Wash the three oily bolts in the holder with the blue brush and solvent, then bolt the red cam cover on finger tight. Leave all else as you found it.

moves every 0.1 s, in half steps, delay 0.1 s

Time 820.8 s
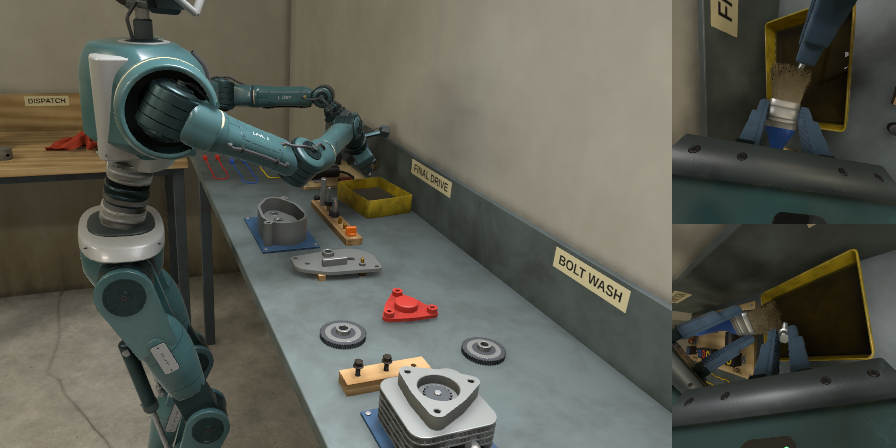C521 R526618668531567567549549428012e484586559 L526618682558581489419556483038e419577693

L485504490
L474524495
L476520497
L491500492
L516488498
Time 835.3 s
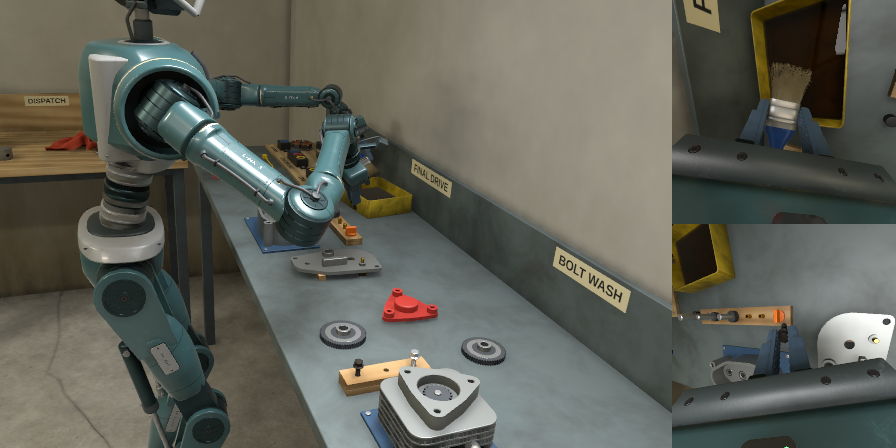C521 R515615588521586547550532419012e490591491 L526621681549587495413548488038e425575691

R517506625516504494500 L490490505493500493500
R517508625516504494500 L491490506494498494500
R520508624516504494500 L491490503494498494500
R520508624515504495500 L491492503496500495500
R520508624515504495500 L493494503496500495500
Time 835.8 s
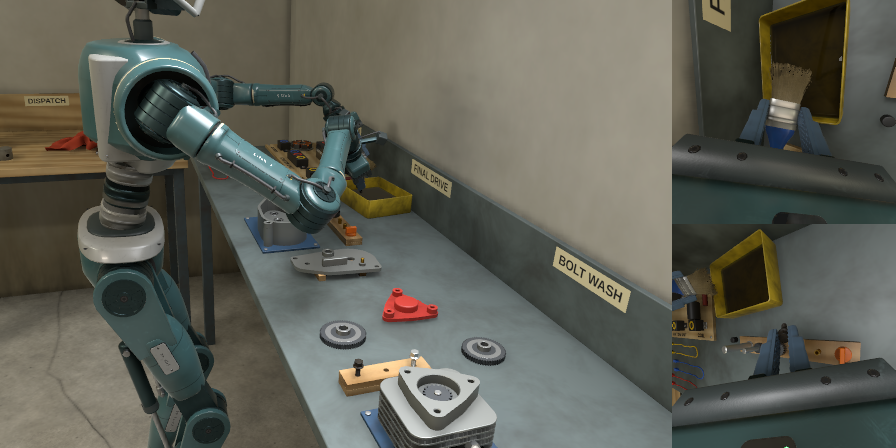C521 R520616625527577558549541423012e493596518 L523618683555583490417553484038e419576694

R518508623514502497500 L494494501
R519508622512502496500 L496496500498500499500
R518508616510502495500 L496498500498500499500
R516506601509502497500 L498500499
R515506581508502498500 L500500496
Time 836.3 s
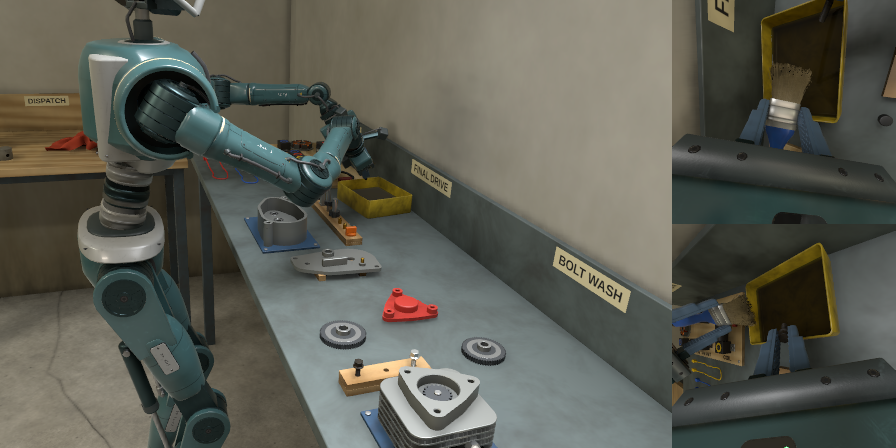C521 R524617654530570565549547427012e489593545 L522617683557582488418555483038e416576695

R513504554 L503502495
R509504530 L504504493
R507502514
R504502505
hold
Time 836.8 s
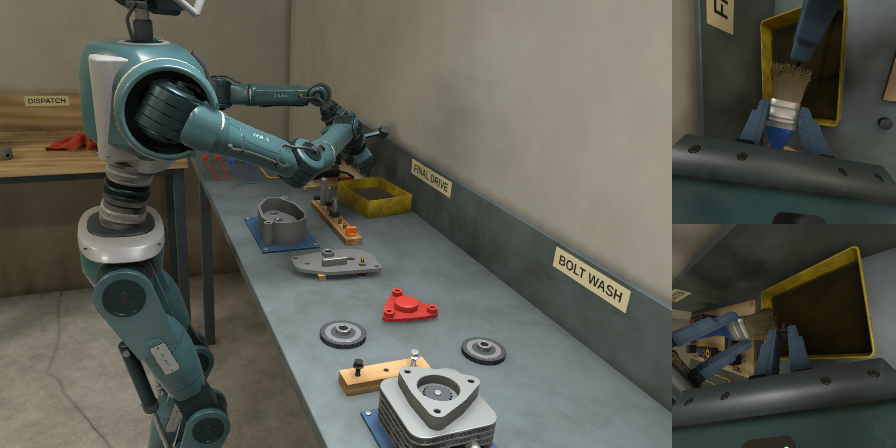C521 R526618668530567567549550428012e484587559 L523617682557581488418555482038e417576695

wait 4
R501500498
hold
hold
hold
L504506493499500497500
L506510487
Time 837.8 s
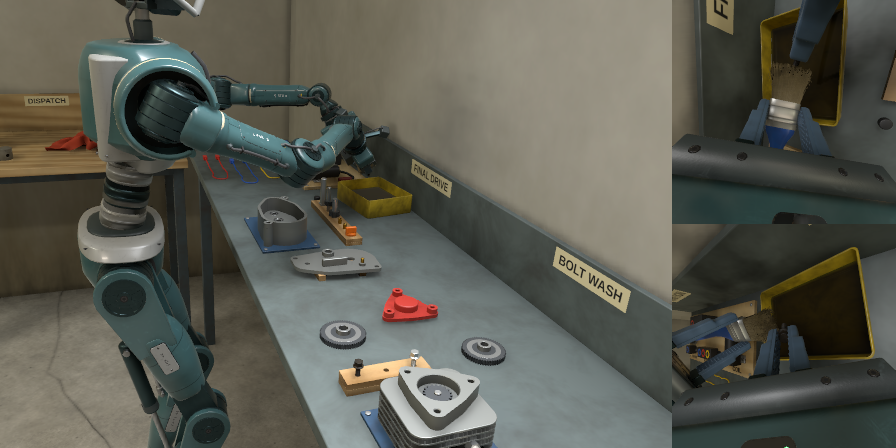C521 R526618668531567567549550428012e484587559 L523617682557581488418555482038e417576695

L505510489
hold
hold
R498498503503500499500
hold
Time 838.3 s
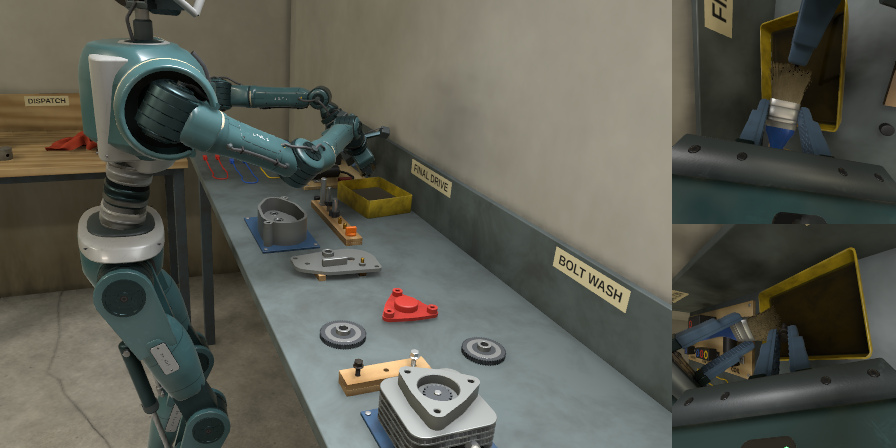C521 R526619667531568567549549428012e484587559 L524619680558581488419556482038e417577694

hold
L508492495
L512486493
L498502496
L478524500
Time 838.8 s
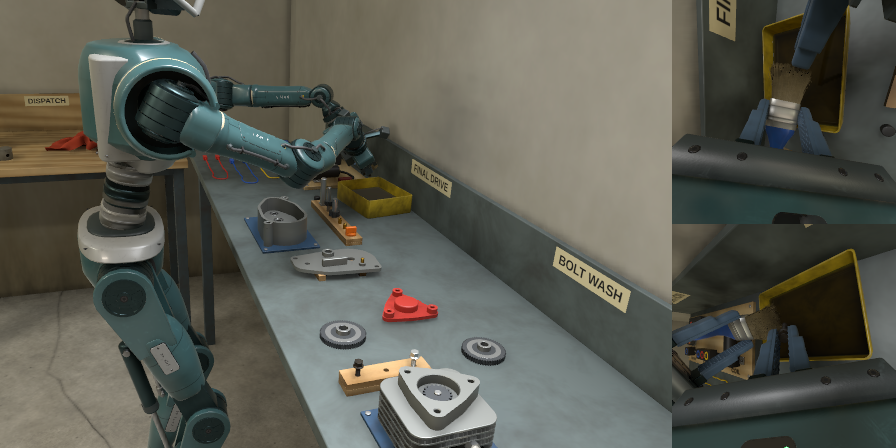C521 R527619667532567567548549428012e484587559 L525618680558581488419555482038e418577694

L476522497
L491502492
L516488498
L535484508
L527484506
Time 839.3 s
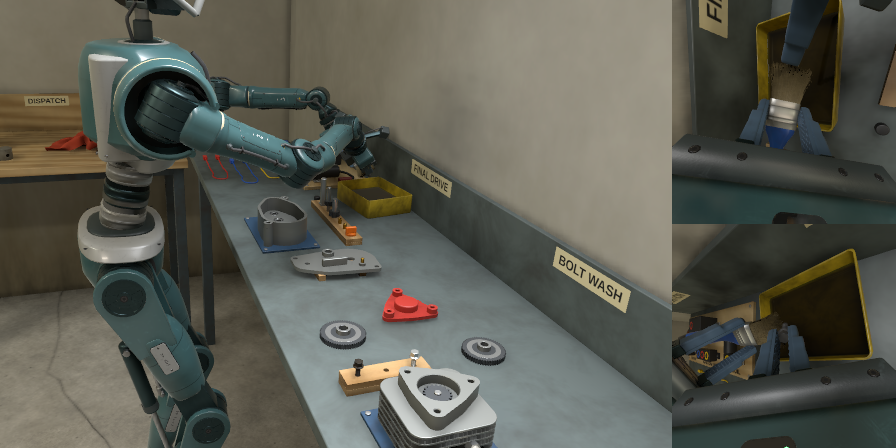C521 R526618667532567567548549428012e484587559 L523619680558581488419555482038e416577694

L508488495
L485506493
L474524495
L477520495
L491500492
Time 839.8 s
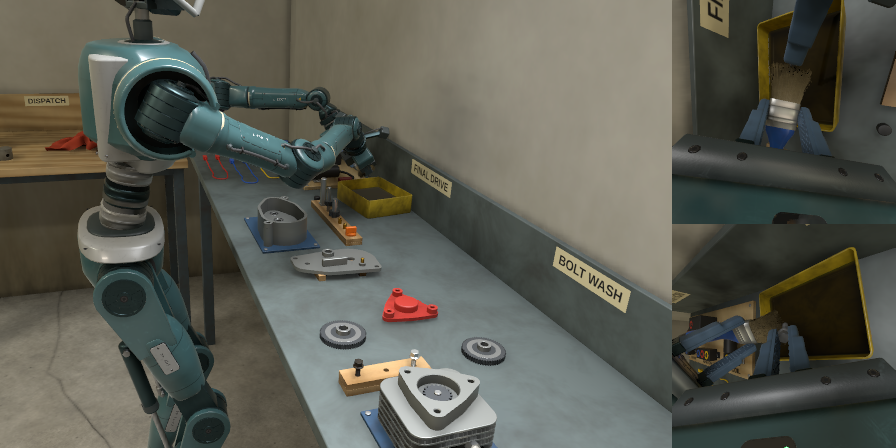C521 R526619667531567567549549428012e484587559 L522620680558581488419556482038e416577694

L516488498
L535484508
L527484506
L508486495
L485506493
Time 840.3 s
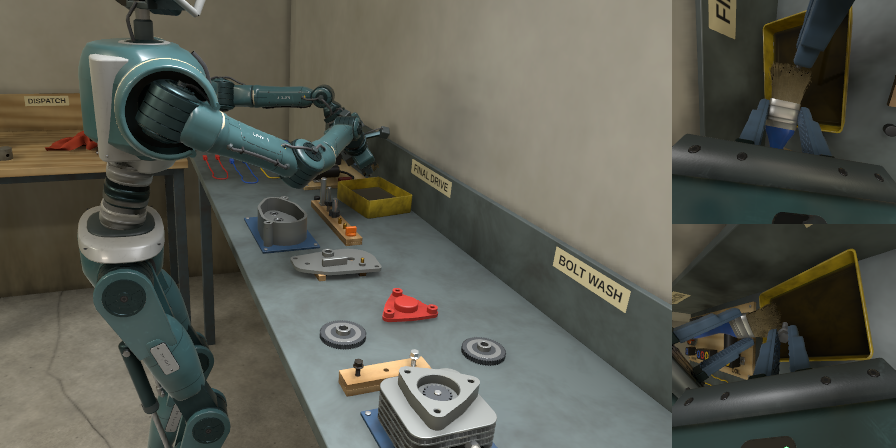C521 R526619667531567567548549428012e484587559 L525618681557581488418555482038e419577693

L476524497
L477522495
L491500492
L516486498
L535484508
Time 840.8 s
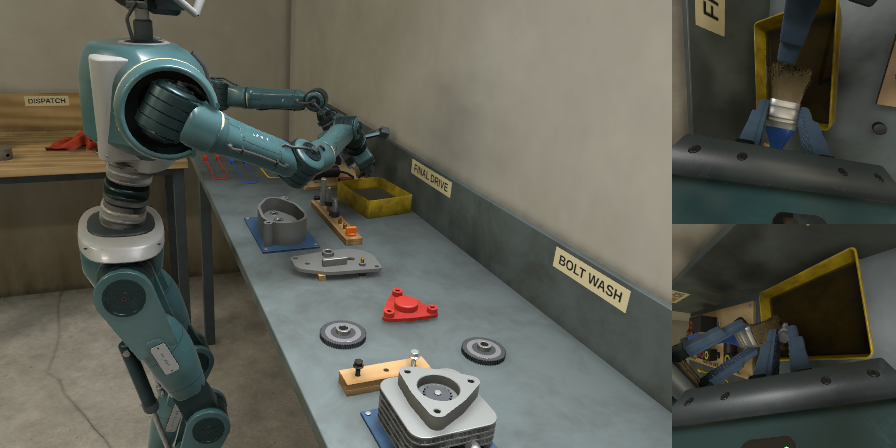C521 R526618667531567567549549428012e484587559 L521620680558581489419555482038e415578695

L530484505
L508486495
L485504493
L476524497
L477522495
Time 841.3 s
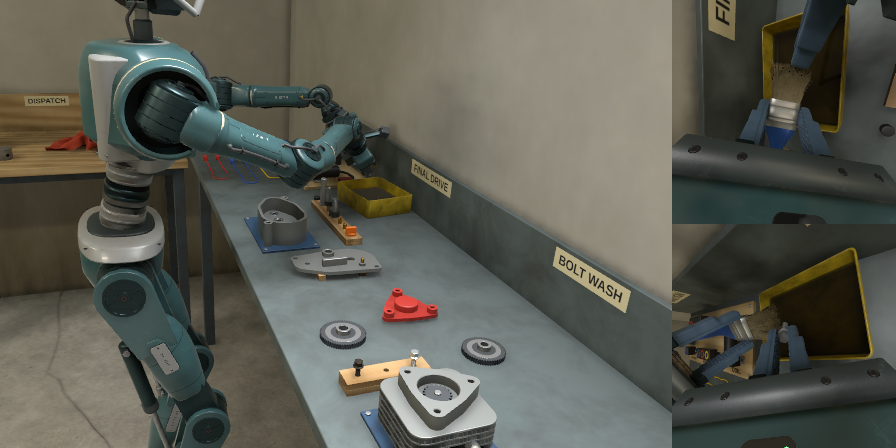C521 R526619667531567567549549428012e484587559 L523619680558581488419556482038e418577694

L491500492
L516486498
L535484508
L530484505
L509486494
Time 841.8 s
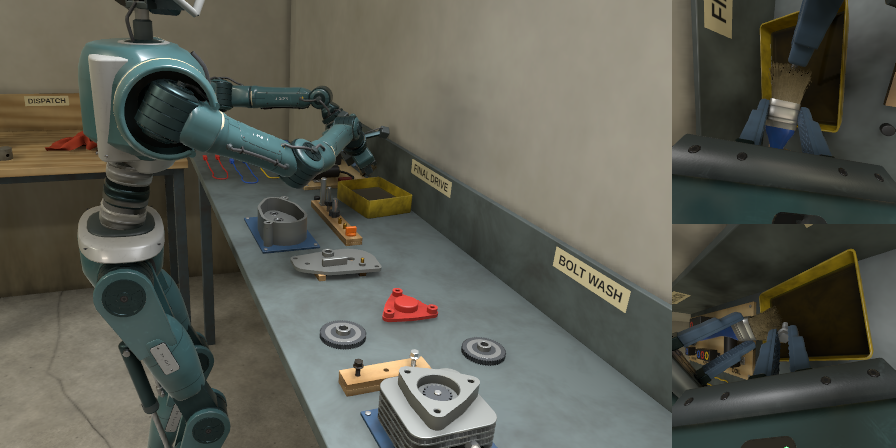C521 R527618667532567567548549428012e484587559 L525619681557581488418555482038e418577694

L487504494
L476524497
L477520495
L489500491
L516486498
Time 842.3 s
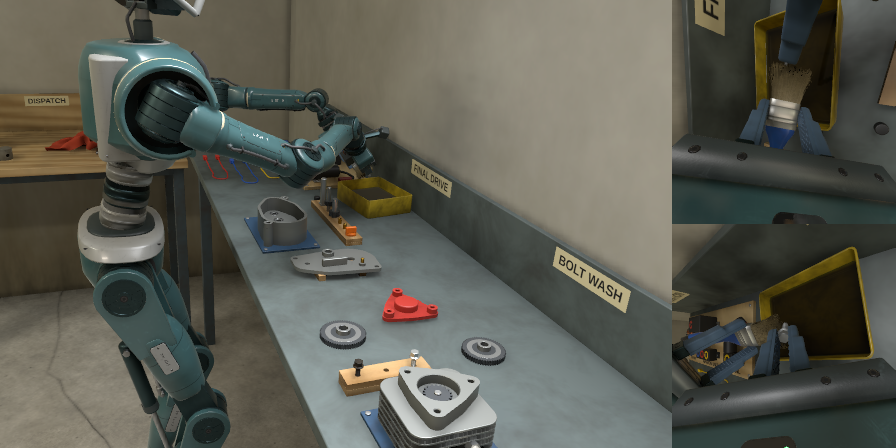C521 R526619667531567567549549428012e484587559 L521621680558581488419556482038e415578695

L535484508
L530482505
L510486495
L487504494
L476524497
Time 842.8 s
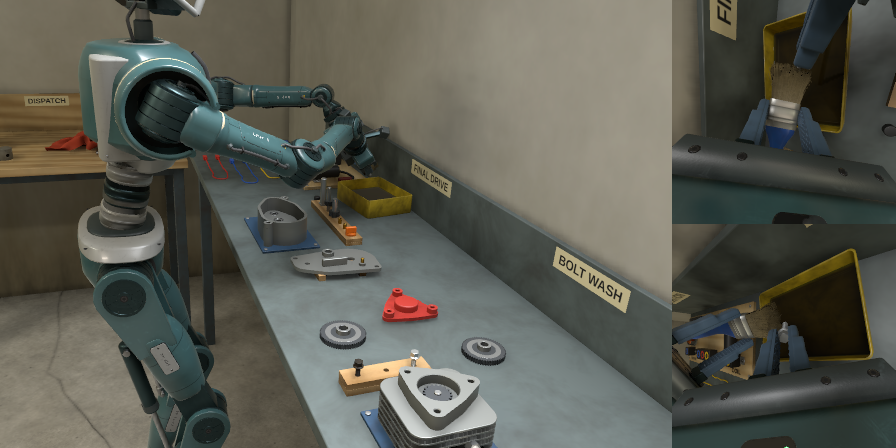C521 R526618667532567567548549428012e484587559 L525618680557581488418555482038e419577693

L477520495
L491500492
L516486498
L537484509
L531490511
